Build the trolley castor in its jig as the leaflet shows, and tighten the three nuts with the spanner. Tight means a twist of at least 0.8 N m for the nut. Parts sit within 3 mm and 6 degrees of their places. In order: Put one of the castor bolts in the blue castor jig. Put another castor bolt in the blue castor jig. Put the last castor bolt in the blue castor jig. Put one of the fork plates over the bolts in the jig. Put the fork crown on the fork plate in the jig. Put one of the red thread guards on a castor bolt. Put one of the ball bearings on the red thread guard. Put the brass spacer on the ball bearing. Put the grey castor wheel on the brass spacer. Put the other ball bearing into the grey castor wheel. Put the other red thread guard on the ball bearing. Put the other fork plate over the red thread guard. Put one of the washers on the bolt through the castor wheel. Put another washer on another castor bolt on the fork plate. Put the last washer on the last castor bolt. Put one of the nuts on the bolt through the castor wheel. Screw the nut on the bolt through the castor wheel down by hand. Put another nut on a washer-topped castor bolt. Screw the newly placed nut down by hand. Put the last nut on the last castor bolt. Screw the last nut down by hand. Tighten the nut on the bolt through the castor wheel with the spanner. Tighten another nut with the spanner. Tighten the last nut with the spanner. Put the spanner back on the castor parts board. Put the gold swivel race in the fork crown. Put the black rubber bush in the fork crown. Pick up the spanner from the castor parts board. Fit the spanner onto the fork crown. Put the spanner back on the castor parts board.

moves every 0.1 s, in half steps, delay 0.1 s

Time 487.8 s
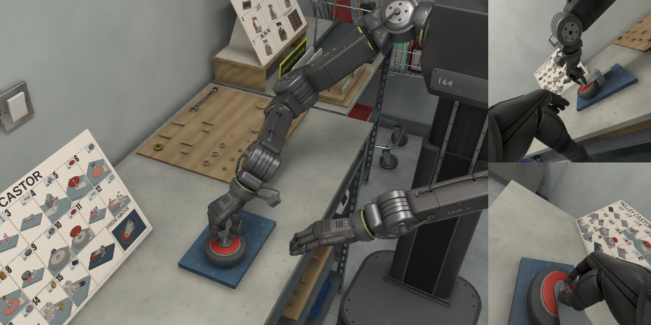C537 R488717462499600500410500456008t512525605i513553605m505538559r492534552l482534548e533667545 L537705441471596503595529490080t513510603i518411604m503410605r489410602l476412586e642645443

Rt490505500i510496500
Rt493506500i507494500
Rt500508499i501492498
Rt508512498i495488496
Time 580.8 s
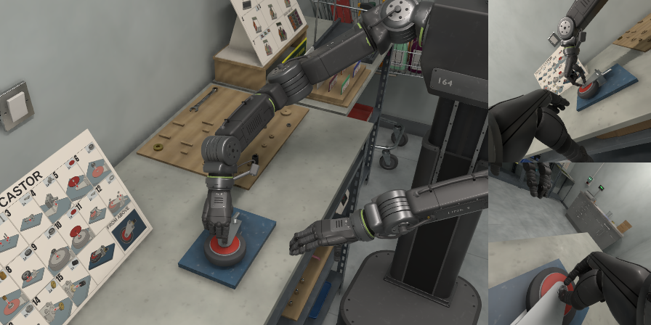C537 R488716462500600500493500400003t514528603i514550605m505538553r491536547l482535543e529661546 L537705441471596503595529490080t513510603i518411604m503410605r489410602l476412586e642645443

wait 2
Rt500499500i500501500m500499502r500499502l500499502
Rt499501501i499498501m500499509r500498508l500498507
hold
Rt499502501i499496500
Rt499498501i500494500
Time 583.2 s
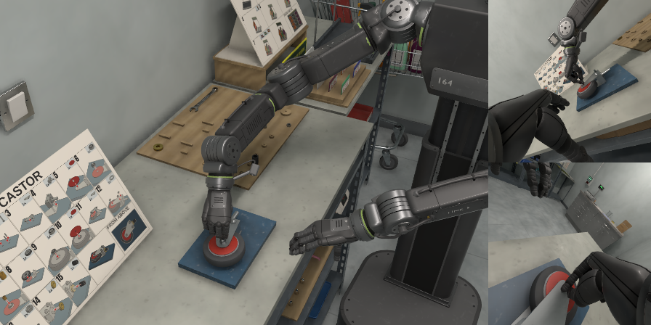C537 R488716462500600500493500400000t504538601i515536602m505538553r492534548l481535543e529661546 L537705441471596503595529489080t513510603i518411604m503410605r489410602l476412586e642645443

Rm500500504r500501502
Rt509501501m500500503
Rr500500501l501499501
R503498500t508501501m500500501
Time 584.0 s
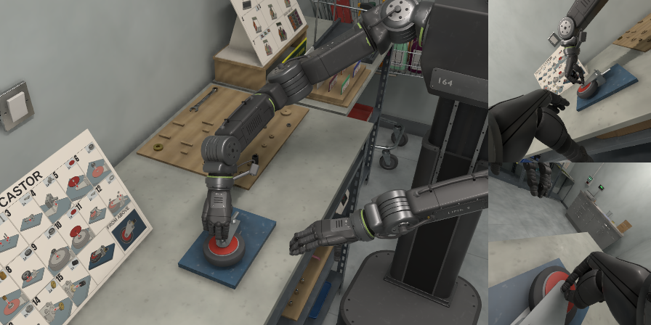C537 R488716462500600500493500400000t505531603i515538602m505537561r492534553l481533548e529661546 L537705441471596503595529490080t513510603i518411604m503410605r489410602l476412586e642645443

Rt504494501i497524503
Ri497520502
Ri499505501
Ri500496500
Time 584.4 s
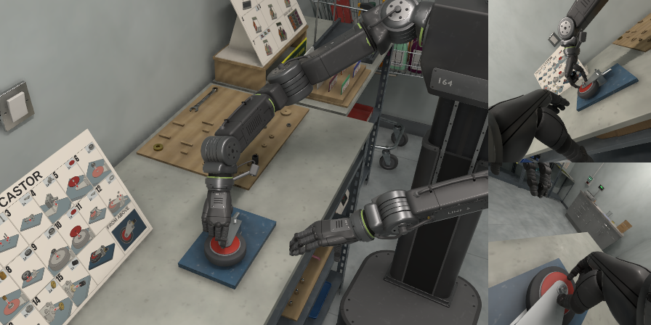C537 R487716462500600500493500400017t513521604i512565605m505537562r492533556l482533550e529661546 L537705441471596503595529490080t513510603i518411604m503410605r489410602l476412586e642645443

Ri501493500
hold
hold
hold
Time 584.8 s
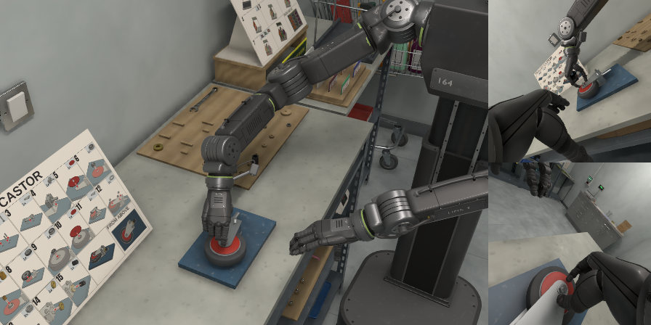C537 R487716462500600500493500400014t513521604i513558605m505537562r492533556l482533550e529661546 L537705441471596503595529490080t513510603i518411604m503410605r489410602l476412586e642645443

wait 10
R504500502t500501500i500498500
R504504502501506501500t500506499i500494499m500500499r500501499l500500499
R504504502501532501500t500502500i500498500m499500500l501500500
R504500502501562501500t500499500i500501500m500500501r499500500
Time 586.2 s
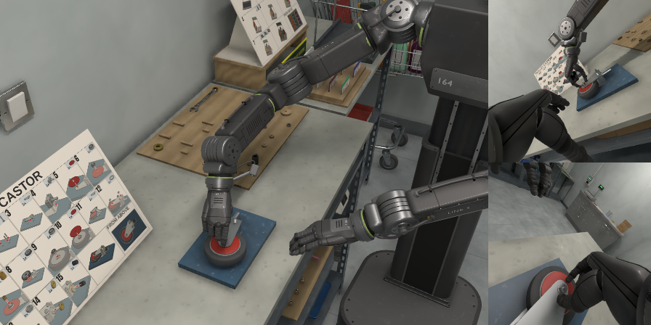C537 R488716462500600500492500400011t513523604i513556605m505537562r492534555l482533550e529661546 L537705441471596503595529490080t513510603i518411604m503410605r489410602l476412586e642645443

R504498502500584500500m500500501r500500501
R503496500499588501500
R503498500497562503500
R501496499497532503500
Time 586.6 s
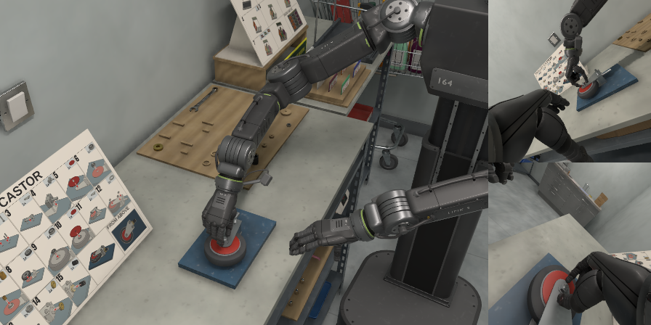C537 R488717463500600501452501413012t513522604i513556605m505537563r492534556l483533550e529662550 L537705441471596503595529490080t513510603i518411604m503410605r489410602l476412586e642645443

R503498500
hold
hold
Rt500503500i500498500
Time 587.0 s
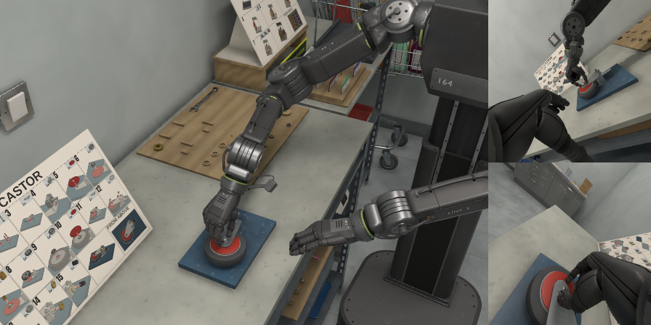C537 R487717462499600500440499420012t513522604i513557605m505537563r492534556l483533550e530663550 L537705441471596503595529490080t513510603i518411604m503410605r489410602l476412586e642645443

Rt500505500i500496500
R504498499t500505500i500496500
Rt500504500i500495500
Rt500504500i500495500
Rt500499500i500495500
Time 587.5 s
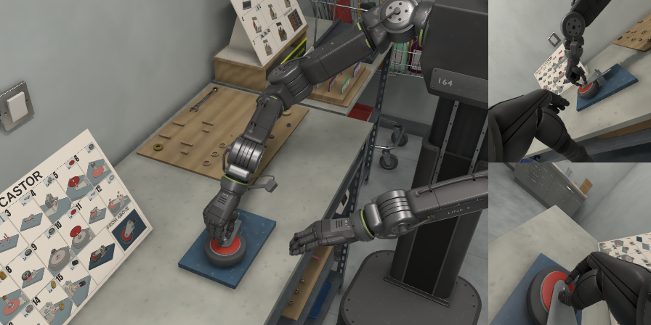C537 R488717462499600500440499420005t513527604i513552605m505537563r492534556l483533550e530663550 L537705441471596503595529490080t513510603i518411604m503410605r489410602l476412586e642645443

Rt500501500i500497500
Rt501508498i501493498m500500499r500500499l500500499
Rt501515495i502488495m500500497r500500497l500500498
Rt502519493i503483493
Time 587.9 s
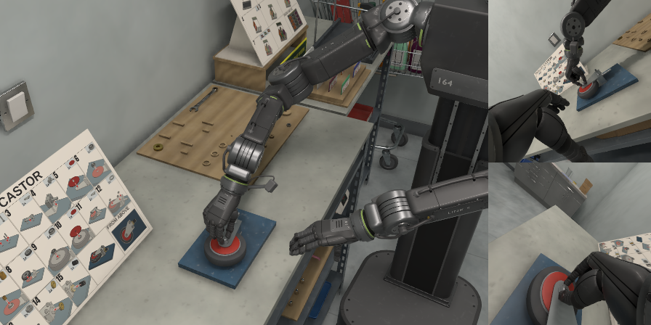C537 R488717462499600500440499420003t513527605i513549606m505537562r492534555l482533550e530663550 L537705441471596503595529490080t513510603i518411604m503410605r489410602l476412586e642645443

Ri503484493m500500497r500500498l500500498
Rt502518493i503483493m500500497r500500498l500500498
Rr500500498
Rm500500497r500500498l500500498
hold
Rm500500498r499500498l500501498
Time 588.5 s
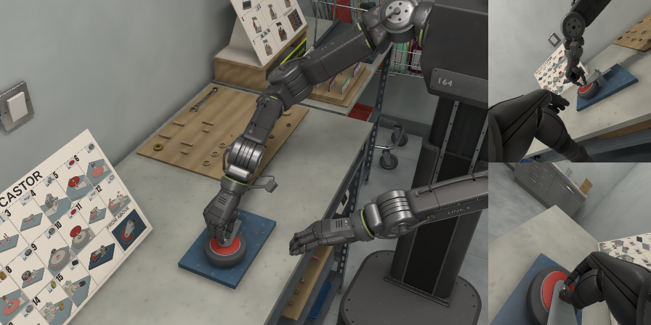C537 R488717462499600500440499420001t513529604i513549605m505537556r492534551l482533546e530663550 L537705441471596503595529490080t513510603i518411604m503410605r489410602l476412586e642645443

Rm500500498r499500498
hold
Rm500500498r500501498l500501498
R503496500501500499500
R503496500501504499500
R503498500501524499500
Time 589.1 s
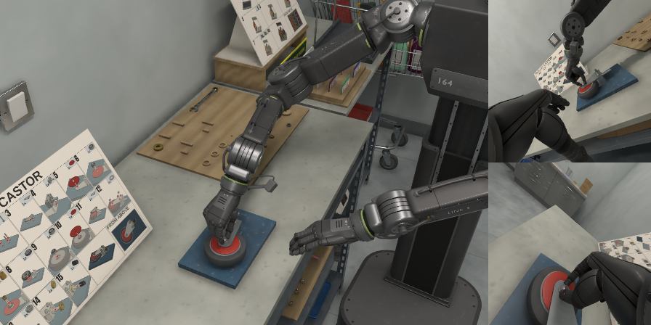C537 R488717462500600500440500420001t513529604i513549605m505537553r491535548l482535543e530663550 L537705441471596503595529490080t513510603i518411604m503410605r489410602l476412586e642645443

R503498500500548500500
R503498500500564500500m500501499r500501499
R503498500499570501500
R501498501500572503500
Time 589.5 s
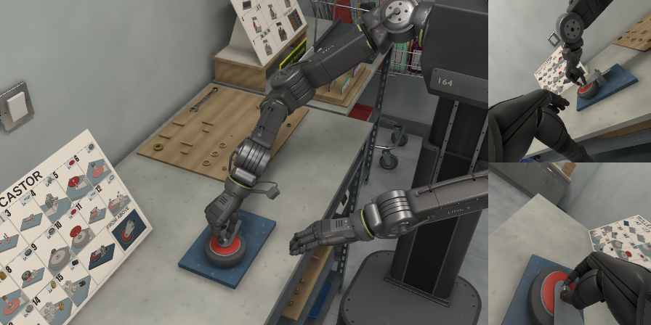C537 R488717462501600500420501440001t510529604i514549605m505538553r492536547l482535543e531665548 L537705441471596503595529490080t513510603i518411604m503410605r489410602l476412586e642645443

R503498500501572501500t506518494
R503498500501572501500
R503500500501570501500t509517494
R504498499501562501500e506484444
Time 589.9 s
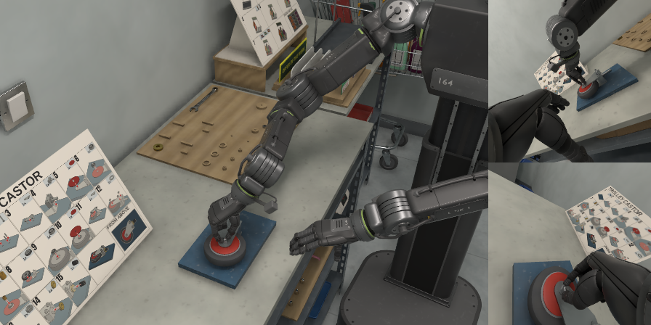C537 R488717462501600500402501479001t507530604i514548605m506538552r492536547l481535543e535668541 L537705441471596503595529490080t513510603i518411604m503410605r489410602l476412586e642645443

R506500498501552501500t512518494e479444452
R504502502501544501500e463416458
R501498501500500500500t502511496i502486494e502500496
hold
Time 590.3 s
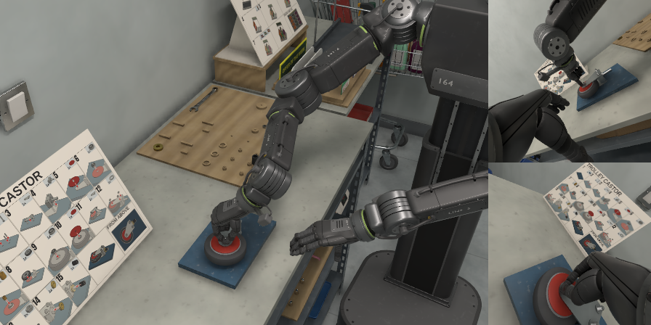C537 R489717460500600500400500509000t516537602i514543604m506538552r492536547l482535543e533661532 L537705441471596503595529490080t513510603i518411604m503410605r489410602l476412586e642645443

Rt499510496
hold
Rt501511495
hold
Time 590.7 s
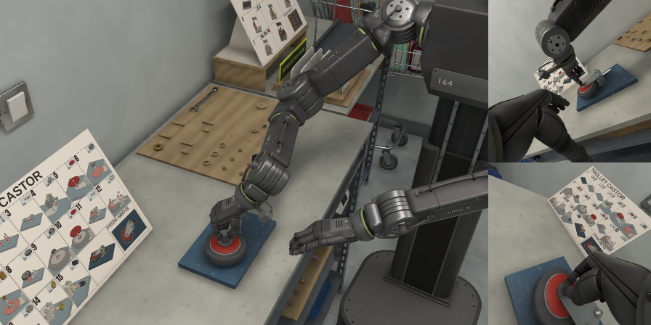C537 R488716461501600499400501501000t514536602i514544604m505538552r492536547l482535543e535665534 L537705441471596503595529489080t513510603i518411604m503410605r489410602l476412586e642645443

Rt501508496i502489495m500500501r500500501l500500501
R503498503501500501500t500498500i500500499m500498503r500500503
R504496502t499487502i498511501m500499507r500498507l501498504
R504496502501500501500t499485502i498515501m500499508r500499505l501498506
